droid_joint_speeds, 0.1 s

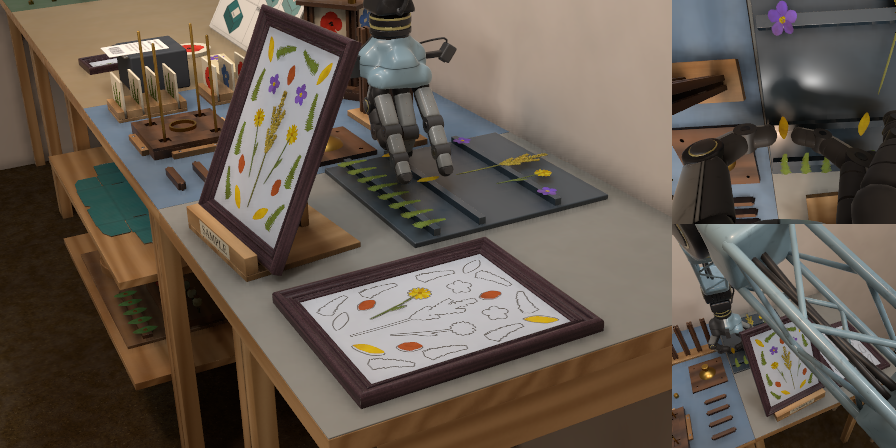R joints -29 59 -19 84 24 41 93, 789 223 26, -1 -1 -100, -4 -100 1, 17, tips 0 -21 158, 30 124 157, 0 19 160, -30 122 159. Torso joints 619. Camera 252 -1013 560, 30 85 -44, 93 -36 -4

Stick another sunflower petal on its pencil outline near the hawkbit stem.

[0.02, 0.06, 0.01, -0.06, 0.00, 0.00, 0.00, 0.90, 0.000, 0.000, 0.000, 0.000, 0.000, 0.000, 0.000, 0.000, 0.000, 0.000, 0.000, 0.000, 0.000]
